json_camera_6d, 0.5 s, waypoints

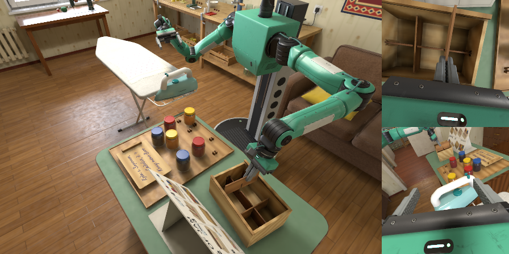R -116 -478 1247, 32 81 -49, -95 28 -16, 110. L 209 184 787, -31 80 52, -43 -60 67, 3. Base. Camera 803, -1 -74 -67
{"right": {"position": [-0.116, -0.478, 1.247], "rotation": [-0.008, -0.513, -0.858, -0.946, 0.281, -0.160], "gripper": 0.110}, "left": {"position": [0.209, 0.184, 0.787], "rotation": [-0.847, 0.014, -0.532, -0.432, -0.602, 0.671], "gripper": 0.003}, "base": [0.000, 0.000, 0.000]}

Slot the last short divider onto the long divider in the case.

{"right": {"position": [-0.116, -0.478, 1.247], "rotation": [-0.007, -0.514, -0.857, -0.946, 0.281, -0.161], "gripper": 0.110}, "left": {"position": [0.210, 0.205, 0.807], "rotation": [-0.832, 0.035, -0.553, -0.463, -0.592, 0.659], "gripper": 0.000}, "base": [0.000, 0.000, 0.000]}
